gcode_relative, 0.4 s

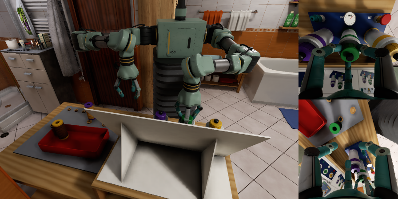R 416 -284 249, 0 0 -100, -26 96 0, 61, tips 0 -38 146, 34 20 147, -34 19 147. L 533 -32 187, -1 0 -100, -26 97 0, 42, tips 0 32 146, 24 -12 145, -25 -15 146. Base. Camera 1042 -191 626, -83 0 -55, 1 100 -2

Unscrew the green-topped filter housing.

T1 G91 G1 X-0.1 Y-0.1 Z0.0 A0.0 B0.0 C0.0 S61.7
T2 G91 G1 X-0.8 Y0.7 Z0.1 A-0.3 B0.1 C-11.4 S56.4
T2 M100 (thumb) 0.0 8.3 1.6
T2 M100 (index) 7.0 -4.2 1.2
T2 M100 (middle) -6.5 -2.2 1.2
